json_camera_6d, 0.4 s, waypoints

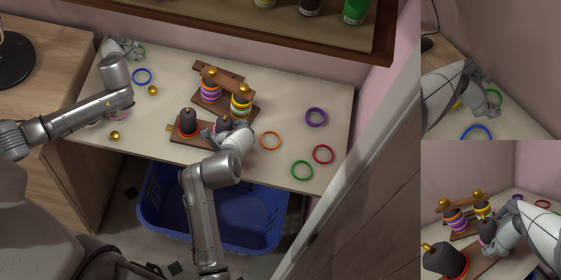R 41 -32 1377, -37 -21 90, 87 -41 26, 37, tips 12 13 134, 16 84 136, 7 47 76, -11 44 68. L -238 -284 1548, 46 -13 88, 75 58 -30, 45, tips 12 -8 134, 16 -93 136, 7 -47 80, -11 -44 71. Base. Camera 1287, 2 -45 -89
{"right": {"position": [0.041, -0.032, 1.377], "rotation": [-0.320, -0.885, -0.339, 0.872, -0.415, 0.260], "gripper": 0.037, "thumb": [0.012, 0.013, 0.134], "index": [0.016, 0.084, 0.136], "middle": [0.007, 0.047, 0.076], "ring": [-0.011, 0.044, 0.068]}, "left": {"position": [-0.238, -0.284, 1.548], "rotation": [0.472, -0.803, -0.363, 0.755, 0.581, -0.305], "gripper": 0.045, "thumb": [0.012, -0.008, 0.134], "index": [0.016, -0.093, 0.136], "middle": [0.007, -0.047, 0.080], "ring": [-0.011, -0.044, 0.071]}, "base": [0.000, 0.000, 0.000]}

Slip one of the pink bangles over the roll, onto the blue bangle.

{"right": {"position": [0.040, -0.022, 1.396], "rotation": [-0.319, -0.885, -0.339, 0.873, -0.414, 0.258], "gripper": 0.022, "thumb": [0.012, 0.015, 0.134], "index": [0.017, 0.081, 0.136], "middle": [0.007, 0.047, 0.077], "ring": [-0.011, 0.044, 0.068]}, "left": {"position": [-0.238, -0.284, 1.548], "rotation": [0.474, -0.801, -0.365, 0.751, 0.585, -0.307], "gripper": 0.045, "thumb": [0.011, -0.008, 0.134], "index": [0.016, -0.093, 0.136], "middle": [0.007, -0.047, 0.080], "ring": [-0.011, -0.043, 0.071]}, "base": [0.000, 0.000, 0.000]}
